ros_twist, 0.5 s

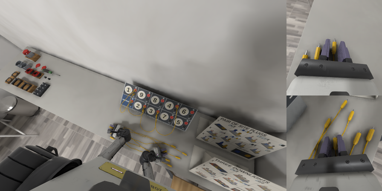R 146 -182 26, 45 -76 -47, -86 -51 0, 20. L 163 291 22, 4 88 -47, 100 -4 0, 25. Base. Head 20 69. Camera 212 19 913, 34 12 -93, 34 -94 0

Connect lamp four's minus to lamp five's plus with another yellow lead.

right_twist: {linear: {x: 0.000, y: 0.001, z: 0.000}, angular: {x: 0.00, y: 0.00, z: 0.00}}
right_gripper: {position: 0.000}
left_twist: {linear: {x: 0.000, y: 0.000, z: 0.000}, angular: {x: 0.00, y: 0.00, z: 0.00}}
left_gripper: {position: 0.000}
cmd_vel: {linear: {x: 0.000, y: 0.000}, angular: {z: 0.000}}
head: {pan: 0.00, tilt: 0.00}
